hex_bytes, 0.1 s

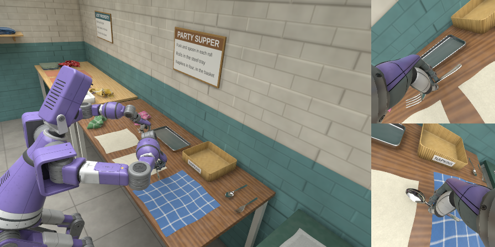R -112 858 1061, -30 95 -5, 93 30 22, 0, tips 15 39 124, 24 51 125, 6 53 125, -10 42 56. L -225 845 1405, 0 100 0, -83 0 -56, 3, tips 15 -36 124, 24 -56 125, 7 -53 125, -10 -43 56. Base. Camera 937, 3 46 89, 100 -7 0

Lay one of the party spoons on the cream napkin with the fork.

8DD7C08238367DE76DFFF80080080080080080080080080080080080079F81C800800800800FFF800800800800800800800800800800800800800800800
